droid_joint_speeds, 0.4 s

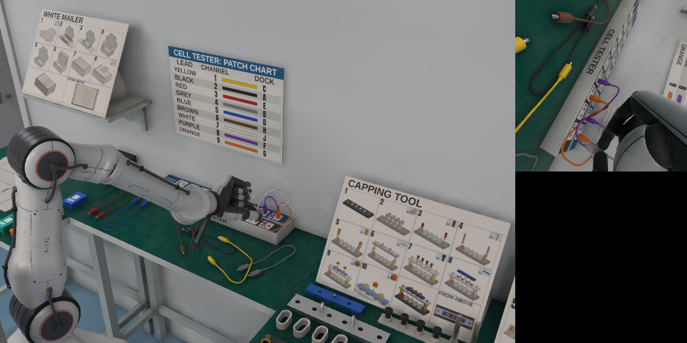R joints 31 4 129 -30 -26 -46, 622 -313 119, 49 -76 -42, 80 59 -13, 0, tips 24 52 154, 26 78 156, 9 64 89, -14 61 80, -31 60 72. Torso joints 380. Base. Camera -620 -691 983, 83 26 -49, 29 -96 -1

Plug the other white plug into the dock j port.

[0.21, 0.47, -0.30, -0.24, -0.63, 0.49, 1.00, 0.000, 0.000, 0.000, 0.000, 0.000, 0.000, 0.000, 0.000, 0.000, 0.000, 0.000, 0.000, 0.000, 0.000, 0.000, 0.000, 0.000, 0.000, 0.000]
